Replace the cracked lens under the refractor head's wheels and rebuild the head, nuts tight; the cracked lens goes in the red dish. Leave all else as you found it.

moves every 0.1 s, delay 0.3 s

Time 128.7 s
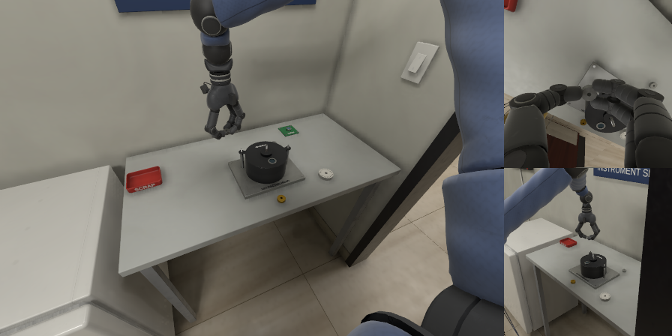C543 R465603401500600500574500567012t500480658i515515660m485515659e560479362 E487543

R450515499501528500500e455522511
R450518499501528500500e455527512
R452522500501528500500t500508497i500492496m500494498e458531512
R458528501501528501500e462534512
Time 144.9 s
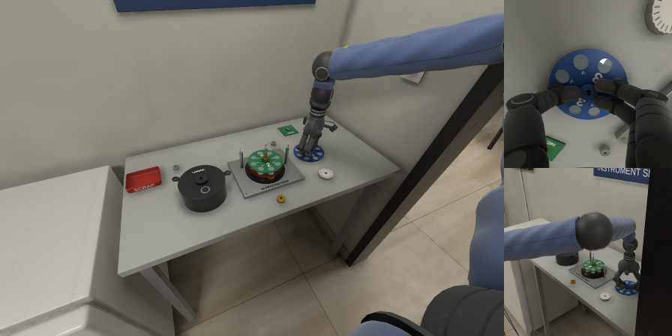C543 R559644428500600500438500421021t500477658i515520660m485521660e630521355 E487543

Rt500495500i500505500m500505500
hold
Rt500498500i500504500
R499496499t500498500i500506500m500504500
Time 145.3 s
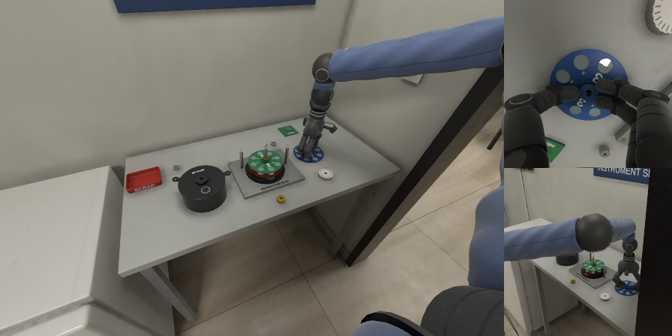C543 R559645428500600500438500421029t500472658i515523660m485525660e630522355 E487543

R499487499m500504501
R498475499i500502500m500502500
R495462497t500500501
R490454493m500499500e496480495
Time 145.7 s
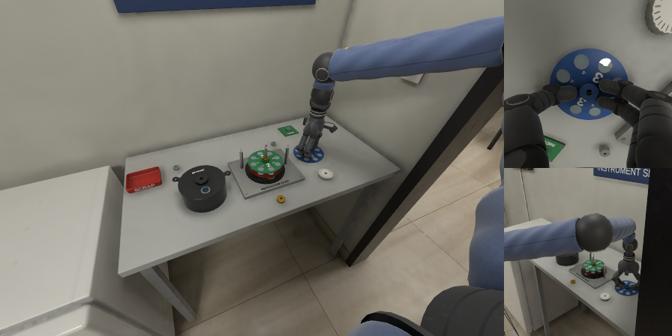C543 R559643428500600500438500421035t500470658i515528660m485528660e630521355 E487543

R483452488e492477496
R475454484
R471457482
R468460481e483471498
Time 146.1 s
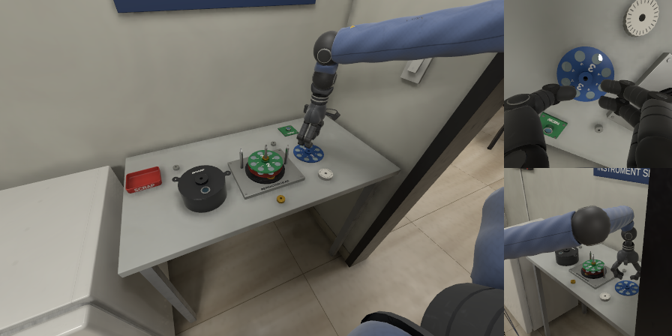C543 R555625426499600500438500421036t500470659i515529660m485529660e630512352 E487543

R467462480e479464496
R466462478e481471497
R465464477e480471496
R465465478e476467494
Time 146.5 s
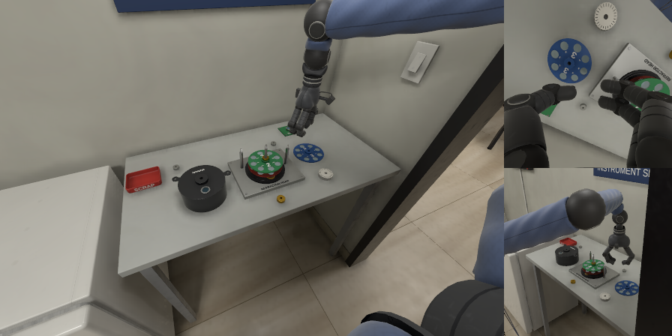C543 R542607418500600500438500421036t500470659i515529660m485528660e623499350 E487543

R463468476e477472496
R460474475e479482501
R460490475e480493507
R462508476e481502512
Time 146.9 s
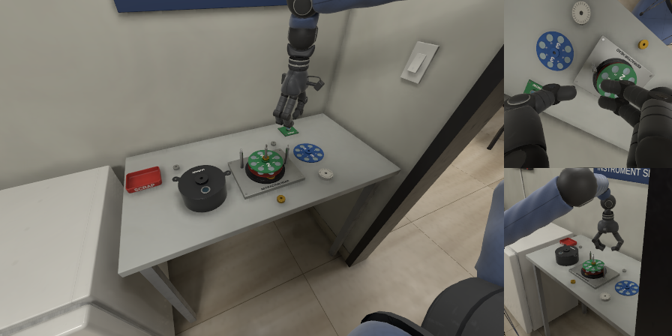C543 R526593408500600500438500421036t500470659i515529660m485528660e614485347 E487543

R472529481e486513516
R482543488e492522519
R492550494e497527519
R497552497e499529519
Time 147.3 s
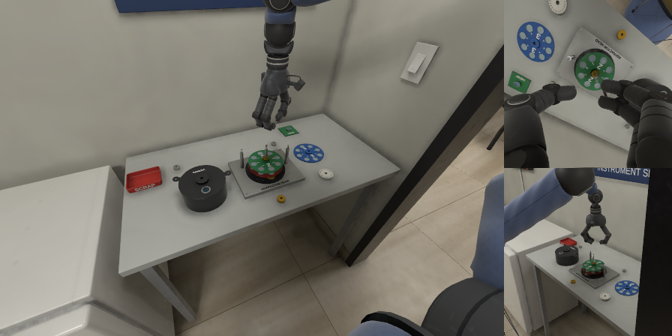C543 R511598398501600500439500421036t500470659i515529660m485528660e605484352 E487543

R499550497e500529517
R500545498e500529516
R499534498e504530514
R499523498e504524510
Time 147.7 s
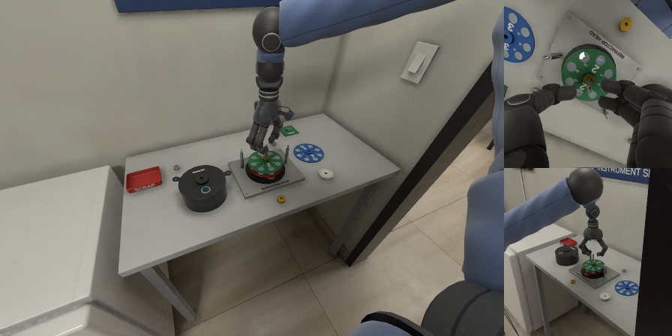C543 R509621397500600499438500421036t500470659i515529660m485528660e603495360 E487543

R500511498e502514505
R500502499
hold
Rt500504500i500496500m500496500
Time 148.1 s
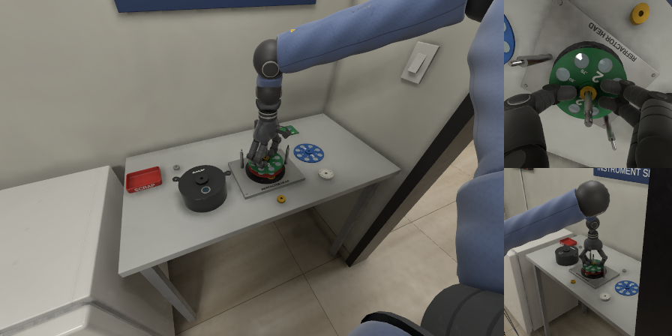C543 R509630397500600500438500421035t500470658i515528660m485528660e603503364 E487543

hold
Rt500504500i500496500m500496500
Rt500503501i500496501m500496501
Ri500496501m500501501
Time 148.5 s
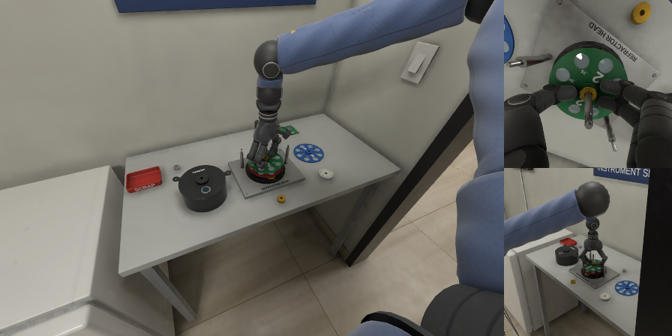C543 R509630398500600500438500421029t500473658i515525659m485525659e604504364 E487543

Rt500499500i500496500
Rt500497500i500495500
Rt500502499i500498499m500497499
Rt500509496i500493497m500492497
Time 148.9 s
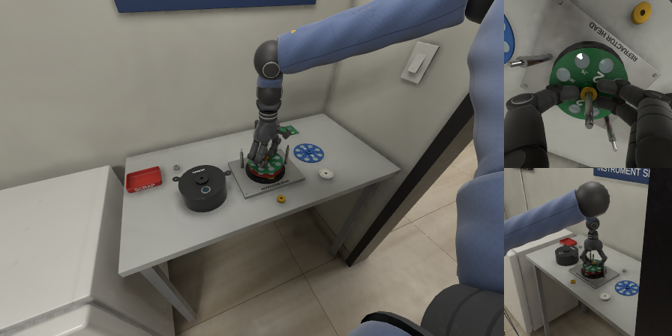C543 R509630398500600500438500421026t500475658i515522660m485524660e604504364 E487543

Rt500516492i500489494m500487494
Rt500516491i500486493m500487494
Rt500516492i500485493m500487495
hold
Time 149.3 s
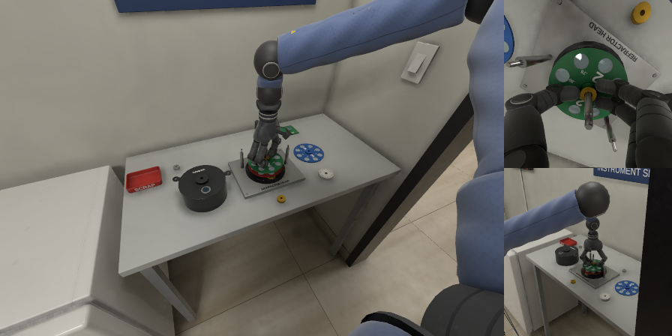C543 R509630398500600500438500421022t500476657i515521660m485521659e604504364 E487543

hold
Rm500487494
R500498499
R500492499
R499484499
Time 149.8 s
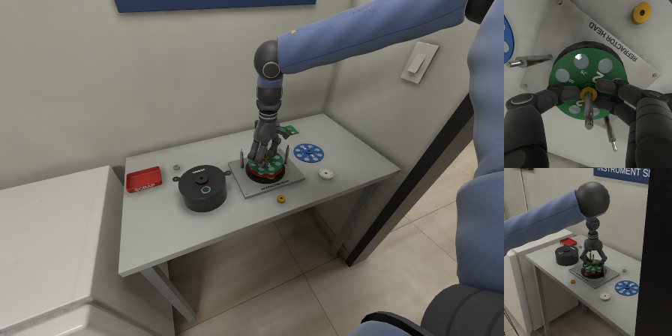C543 R509630398500600500438499421021t500477658i515521660m485520659e604504364 E487543

R499474498
R499466499e502484491
R499462499e501482490
R499462499e501483490
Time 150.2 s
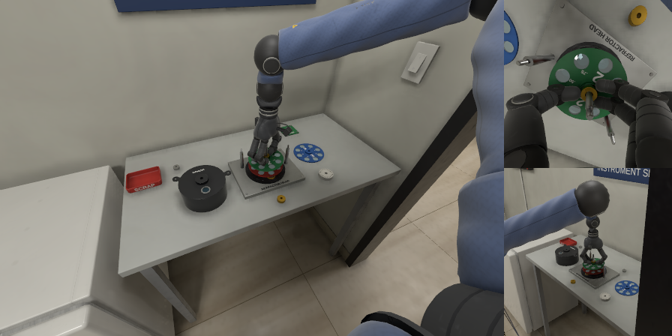C543 R509624397500600500438500421021t500477658i515521660m485521660e605501362 E487543

R498461499e501483490
R497460502e498483491
R490462514e488484496
R482469526e475487503
